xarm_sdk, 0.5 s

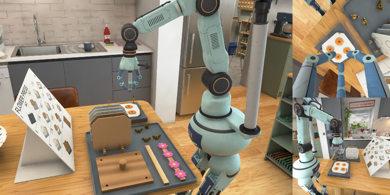R 405 -60 1118, 0 0 -100, 94 35 0, 32, tips 0 -24 146, 21 12 146, -21 12 146. Base. Camera 654 996 1545, -28 -87 -40, -96 29 2
arm.set_servo_cartesian([404.7, -59.9, 1117.8, 179.9, -0.2, 110.2])
arm.set_gripper_position(194)
arm.move_thumb(0.0, -23.9, 146.2)
arm.move_index(21.0, 12.2, 146.3)
arm.move_middle(-21.2, 12.2, 146.4)
base.move(0.0, 0.0, 0.0)

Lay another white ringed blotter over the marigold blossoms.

arm.set_servo_cartesian([484.2, 29.9, 1147.3, 180.2, -0.4, 155.5])
arm.set_gripper_position(132)
arm.move_thumb(0.0, -19.7, 145.4)
arm.move_index(15.0, 9.1, 144.7)
arm.move_middle(-14.9, 8.7, 144.8)
base.move(-0.2, -0.1, 0.0)
